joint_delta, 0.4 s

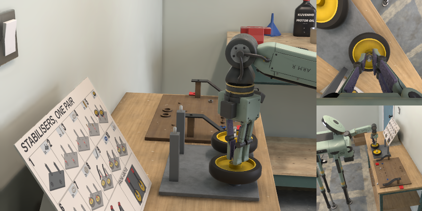R joints -88 104 76 98 74 101 124, 619 298 89, 0 0 -100, -68 73 0, 16. Torso joints 580. Base. Camera 785 1391 551, 2 -95 -30, -100 -2 0

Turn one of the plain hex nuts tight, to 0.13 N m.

R504489489497507514934510 T499 B500500500
